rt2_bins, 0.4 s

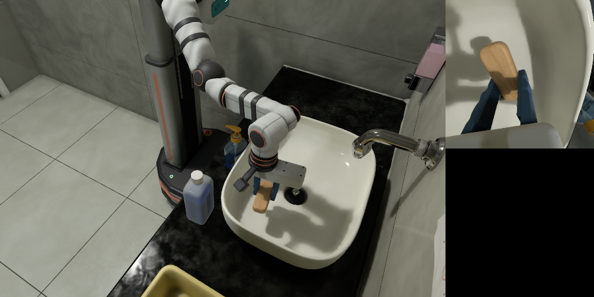R 485 -444 849, 1 -4 -100, -99 -14 0, 35. Camera 636 -900 1534, -33 58 -74, 87 49 0

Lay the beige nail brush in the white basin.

0 133 142 100 133 131 134 197
